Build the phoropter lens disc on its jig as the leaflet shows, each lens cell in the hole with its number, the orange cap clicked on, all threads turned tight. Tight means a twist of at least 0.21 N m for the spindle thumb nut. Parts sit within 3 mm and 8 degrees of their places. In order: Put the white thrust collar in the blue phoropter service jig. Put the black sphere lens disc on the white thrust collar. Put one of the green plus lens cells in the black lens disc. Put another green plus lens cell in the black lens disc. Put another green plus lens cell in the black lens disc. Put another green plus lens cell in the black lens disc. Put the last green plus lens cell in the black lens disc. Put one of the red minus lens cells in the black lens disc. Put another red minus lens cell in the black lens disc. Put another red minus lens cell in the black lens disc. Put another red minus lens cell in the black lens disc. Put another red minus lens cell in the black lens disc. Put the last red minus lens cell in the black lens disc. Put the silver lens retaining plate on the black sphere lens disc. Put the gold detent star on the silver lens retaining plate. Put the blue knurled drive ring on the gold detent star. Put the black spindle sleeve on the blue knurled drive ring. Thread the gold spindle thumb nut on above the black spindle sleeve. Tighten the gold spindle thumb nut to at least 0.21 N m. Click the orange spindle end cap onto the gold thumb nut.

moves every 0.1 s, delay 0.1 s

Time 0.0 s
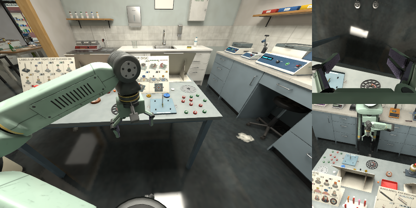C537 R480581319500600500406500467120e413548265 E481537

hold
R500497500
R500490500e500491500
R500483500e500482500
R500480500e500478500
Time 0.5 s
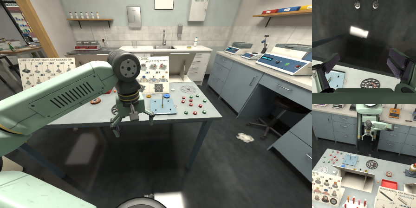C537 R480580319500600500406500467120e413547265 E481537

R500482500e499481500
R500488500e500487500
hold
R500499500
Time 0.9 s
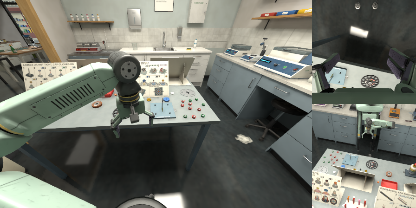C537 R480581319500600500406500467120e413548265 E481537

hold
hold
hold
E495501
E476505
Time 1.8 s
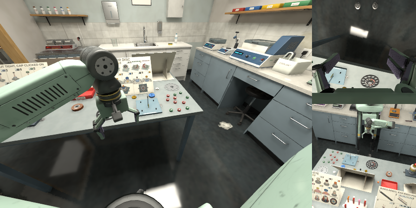C540 R461580313500600500415500448120e407546246 E469539

hold
hold
hold
hold
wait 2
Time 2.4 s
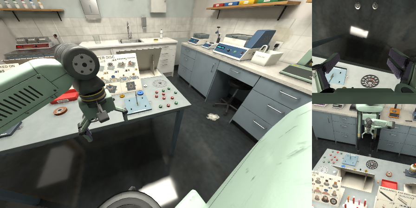C540 R456579311500600500418500443120e406546241 E466540

R505501506500499500460
R511502514500498500460
R521503526500496500460
R528504535500494500460
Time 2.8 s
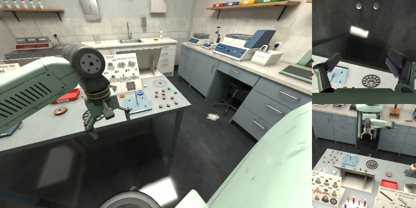C540 R461580317500600500420500441107e408543248 E466540

R532505540500493500460
R533505542501491500460e514494554
R535505543501490500460e516497555
R535505543501489500463e519502555
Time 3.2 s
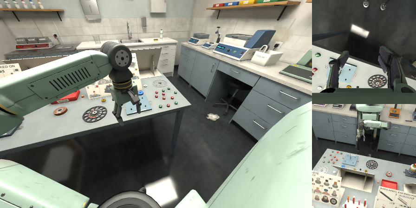C540 R476583335500600499428499431071e414539271 E466540

R534505542501489500500e521507553
R534505542501490500500
R534505543501490500500
R534505542501490500500e529510545
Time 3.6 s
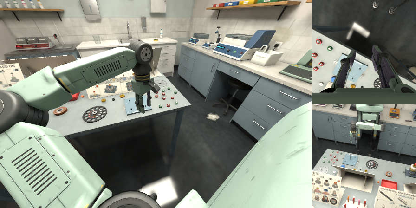C540 R490585353499600499439499421044e426539292 E466540

R532505540501492499500e529514542
R529505536501494499500e528507532
R522503527502496500500e523502522
R514502517502497500500
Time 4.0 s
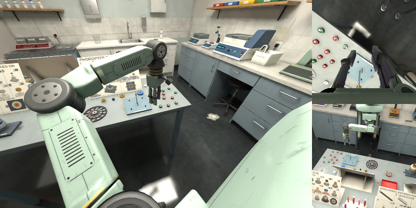C540 R502586368500600499447499415044e438543307 E466540

R505501508
hold
R500500500
hold
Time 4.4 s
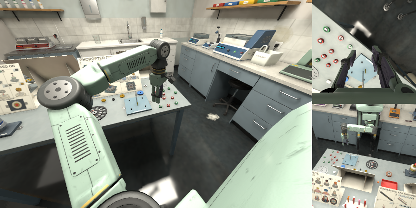C540 R504587370500600500448500414044e439543309 E466540

hold
B502497503
B505492507
B509485512
B513479517
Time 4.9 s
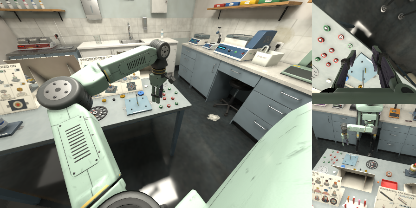C540 R504587370500600501448501414044e439543309 E466540

B516474522
B519470526
B522466529
B524463531
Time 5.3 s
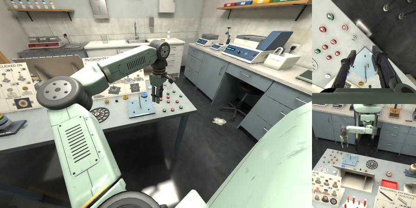C540 R504587370500600501448501414044e439543310 E466540

B525461533
B526460534
B526460535
B526460535
